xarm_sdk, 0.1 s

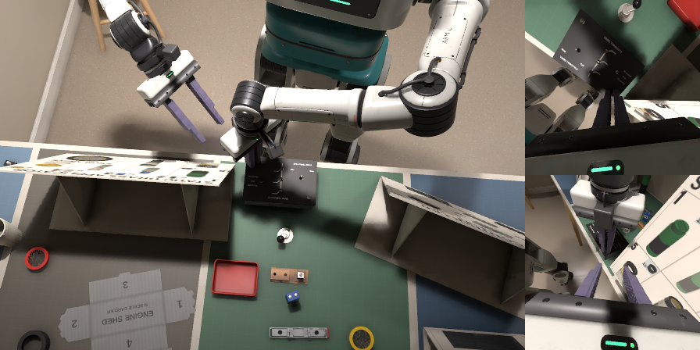R 378 -178 125, 26 64 -72, 93 -38 0, 50. L 394 -70 62, 0 0 -100, 87 -49 0, 7. Base. Camera 785 84 1023, -35 -12 -93, -31 95 0
right.set_servo_cartesian([377.7, -178.1, 125.1, -179.9, -44.1, 67.7])
right.set_gripper_position(334)
left.set_servo_cartesian([393.9, -69.7, 61.6, 179.7, 0.0, 60.6])
left.set_gripper_position(49)
base.move(0.0, 0.0, 0.0)

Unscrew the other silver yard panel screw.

right.set_servo_cartesian([377.8, -178.2, 124.8, -179.9, -44.1, 67.7])
left.set_servo_cartesian([393.9, -70.0, 61.4, 179.7, 0.0, 74.1])
left.set_gripper_position(149)
